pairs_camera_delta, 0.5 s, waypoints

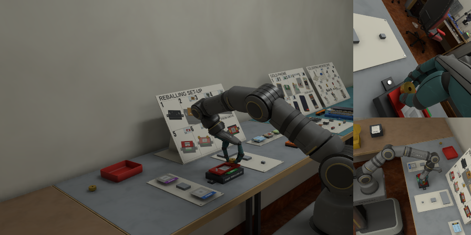R 204 153 1228, 5 97 24, 92 5 -39, 17, tips 11 24 104, 19 53 106, 4 54 105. Base. Camera 487, -5 -97 -23

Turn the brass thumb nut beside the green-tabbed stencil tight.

position x=-1 y=+1 z=+0 rotation rx=+0.7 ry=+31.4 rz=+7.8 grip=-14 thumb thumb_x=+3 thumb_y=+17 thumb_z=-5 index index_x=-2 index_y=-12 index_z=-4 middle middle_x=+0 middle_y=-4 middle_z=-1 | base forward=+0 left=+0 turn_left=+0.0
